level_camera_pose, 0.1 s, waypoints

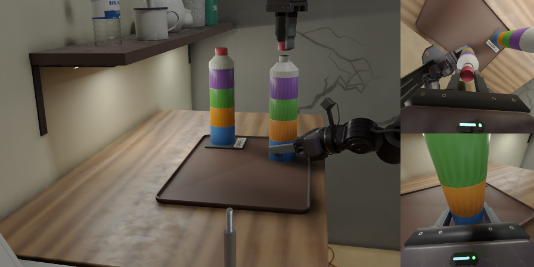R 199 358 1096, -77 28 57, 60 0 80, 68. L 202 98 1091, 0 100 0, -36 0 93, 32. Base. Camera 393, -1 28 96, 100 3 0
R550589524423528557560500580068 L550524523500600500464500593032 B500500500

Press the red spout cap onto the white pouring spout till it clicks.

R550589524423528557559501581059 L550525523500600500465500594023
